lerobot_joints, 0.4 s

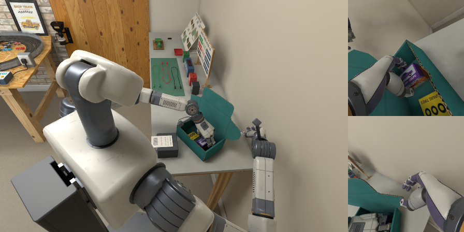R joints 30 47 -23 109 49 -54 73, 623 -215 233, 28 71 -64, 93 -37 0, 28, tips 15 25 124, 24 68 126, 6 69 125, -10 41 66, -22 39 60. L joints 67 19 -86 75 91 -46 -58, 579 -43 53, 25 -5 -97, 16 99 -1, 60, tips 15 -9 124, 24 -84 126, 6 -84 125, -10 -40 66, -21 -39 59. Torso joints 780. Base. Camera -76 -330 915, 55 44 -71, 67 -74 5
{"right_j1.pos": 29.7, "right_j2.pos": 46.7, "right_j3.pos": -22.9, "right_j4.pos": 108.7, "right_j5.pos": 48.8, "right_j6.pos": -54.5, "right_j7.pos": 72.6, "right_grip.pos": 29, "right_thumb_x.pos": 14.9, "right_thumb_y.pos": 25.5, "right_thumb_z.pos": 124.2, "right_index_x.pos": 23.6, "right_index_y.pos": 68.2, "right_index_z.pos": 125.6, "right_middle_x.pos": 6.5, "right_middle_y.pos": 68.6, "right_middle_z.pos": 125.0, "right_ring_x.pos": -9.8, "right_ring_y.pos": 40.5, "right_ring_z.pos": 65.8, "right_little_x.pos": -21.5, "right_little_y.pos": 39.2, "right_little_z.pos": 59.7, "left_j1.pos": 66.8, "left_j2.pos": 19.3, "left_j3.pos": -85.9, "left_j4.pos": 74.8, "left_j5.pos": 91.4, "left_j6.pos": -45.7, "left_j7.pos": -58.3, "left_grip.pos": 63, "left_thumb_x.pos": 15.3, "left_thumb_y.pos": -9.1, "left_thumb_z.pos": 124.4, "left_index_x.pos": 24.0, "left_index_y.pos": -84.2, "left_index_z.pos": 125.6, "left_middle_x.pos": 6.0, "left_middle_y.pos": -84.2, "left_middle_z.pos": 125.4, "left_ring_x.pos": -9.9, "left_ring_y.pos": -40.0, "left_ring_z.pos": 65.8, "left_little_x.pos": -21.1, "left_little_y.pos": -39.4, "left_little_z.pos": 59.3, "t1.pos": 779.8, "forward.pos": 0.0, "left.pos": 0.0, "turn_left.pos": 0.0}

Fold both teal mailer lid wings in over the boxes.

{"right_j1.pos": 29.9, "right_j2.pos": 46.6, "right_j3.pos": -23.0, "right_j4.pos": 108.6, "right_j5.pos": 48.8, "right_j6.pos": -54.5, "right_j7.pos": 72.6, "right_grip.pos": 29, "right_thumb_x.pos": 15.0, "right_thumb_y.pos": 25.3, "right_thumb_z.pos": 124.2, "right_index_x.pos": 23.6, "right_index_y.pos": 68.2, "right_index_z.pos": 125.5, "right_middle_x.pos": 6.4, "right_middle_y.pos": 68.6, "right_middle_z.pos": 125.0, "right_ring_x.pos": -9.8, "right_ring_y.pos": 40.6, "right_ring_z.pos": 65.7, "right_little_x.pos": -21.0, "right_little_y.pos": 39.2, "right_little_z.pos": 59.5, "left_j1.pos": 73.3, "left_j2.pos": 23.7, "left_j3.pos": -83.3, "left_j4.pos": 81.8, "left_j5.pos": 94.3, "left_j6.pos": -50.6, "left_j7.pos": -50.3, "left_grip.pos": 36, "left_thumb_x.pos": 15.4, "left_thumb_y.pos": -22.4, "left_thumb_z.pos": 124.4, "left_index_x.pos": 24.0, "left_index_y.pos": -71.0, "left_index_z.pos": 125.6, "left_middle_x.pos": 6.0, "left_middle_y.pos": -70.7, "left_middle_z.pos": 125.5, "left_ring_x.pos": -9.9, "left_ring_y.pos": -39.9, "left_ring_z.pos": 65.7, "left_little_x.pos": -21.6, "left_little_y.pos": -39.4, "left_little_z.pos": 58.6, "t1.pos": 779.7, "forward.pos": -0.1, "left.pos": 0.0, "turn_left.pos": 0.0}
